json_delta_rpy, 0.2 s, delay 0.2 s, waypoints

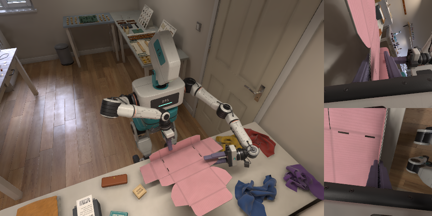R 359 -63 101, 27 9 -96, -96 6 -27, 3. L 546 76 140, -35 -90 -27, -29 -17 94, 36. Base. Camera 895 -398 1054, -65 32 -69, 43 90 2

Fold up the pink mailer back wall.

{"right": {"position": {"x": -2.8, "y": 3.5, "z": -18.0}, "rotation": {"roll": -5.2, "pitch": -3.3, "yaw": 0.2}, "grip": 0.00}, "left": {"position": {"x": -32.3, "y": 6.5, "z": 16.0}, "rotation": {"roll": -0.5, "pitch": -19.4, "yaw": -15.7}, "grip": 0.09}}
